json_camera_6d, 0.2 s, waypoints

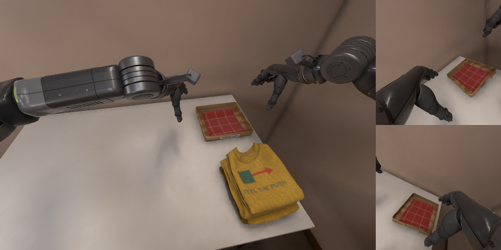R 245 -103 527, -26 58 78, -14 -82 56, 96, tips 15 -12 123, 21 104 125, 4 106 125, -12 106 121, -28 101 104. L -20 -69 523, 26 55 79, -11 83 -55, 96, tips 15 12 123, 21 -104 125, 4 -107 126, -12 -107 121, -28 -104 102. Base. Head 0 42. Camera 1347, 0 -69 -72
{"right": {"position": [0.245, -0.103, 0.527], "rotation": [-0.957, -0.038, -0.288, -0.137, -0.816, 0.562], "gripper": 0.096, "thumb": [0.015, -0.012, 0.123], "index": [0.021, 0.104, 0.125], "middle": [0.004, 0.106, 0.125], "ring": [-0.012, 0.106, 0.121], "little": [-0.028, 0.101, 0.104]}, "left": {"position": [-0.020, -0.069, 0.523], "rotation": [0.961, -0.055, -0.273, -0.107, 0.831, -0.546], "gripper": 0.096, "thumb": [0.015, 0.012, 0.123], "index": [0.021, -0.104, 0.125], "middle": [0.004, -0.107, 0.126], "ring": [-0.012, -0.107, 0.121], "little": [-0.028, -0.104, 0.102]}, "base": [0.000, 0.000, 0.000], "head": [0.000, 0.732]}

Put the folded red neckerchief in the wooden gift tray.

{"right": {"position": [0.243, -0.102, 0.506], "rotation": [-0.963, -0.048, -0.265, -0.121, -0.801, 0.586], "gripper": 0.096, "thumb": [0.015, -0.012, 0.123], "index": [0.021, 0.106, 0.124], "middle": [0.004, 0.105, 0.125], "ring": [-0.012, 0.106, 0.121], "little": [-0.029, 0.104, 0.102]}, "left": {"position": [-0.047, -0.070, 0.507], "rotation": [0.962, -0.039, -0.271, -0.127, 0.812, -0.570], "gripper": 0.096, "thumb": [0.015, 0.013, 0.124], "index": [0.021, -0.106, 0.125], "middle": [0.004, -0.107, 0.126], "ring": [-0.012, -0.105, 0.121], "little": [-0.028, -0.105, 0.102]}, "base": [0.001, -0.001, 0.000], "head": [-0.003, 0.731]}
